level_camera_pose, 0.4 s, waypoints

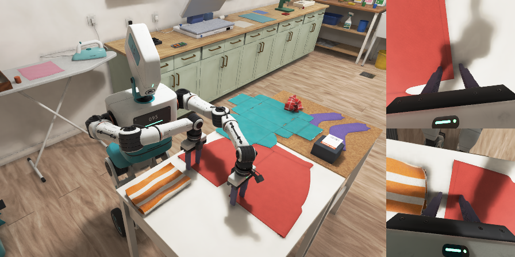R 29 932 980, 0 100 1, 71 0 70, 54. L 224 932 772, 0 100 0, -71 0 -70, 53. Base. Camera 1099, 2 59 81, 100 -3 0
R507733495500600501571500570054 L556733443500600500429500430053 B500500500

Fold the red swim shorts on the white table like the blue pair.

R507734495500600501571500570055 L556734443
